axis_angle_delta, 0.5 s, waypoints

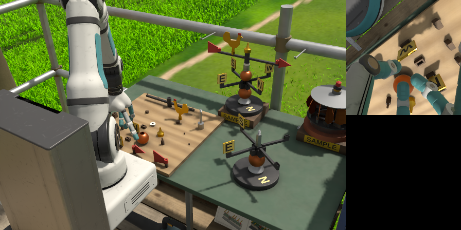R 412 250 113, 0 -1 -100, 100 -4 0, 20, tips 0 -18 147, 110 -35 132, 11 15 146, -11 14 147, -112 -36 130. Base. Camera -421 -590 901, 68 49 -54, 56 -83 -5

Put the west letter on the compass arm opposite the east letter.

position: -0.6 1.4 -1.7; rotation: 0.28 0.29 0.91 1.1; gripper: 2.0; thumb: 0.0 0.0 0.0; index: 0.3 -0.1 -0.3; middle: 0.0 0.0 0.0; ring: 0.0 -0.1 0.0; little: -0.2 -0.1 -0.2
base: 0.0 0.0 0.0
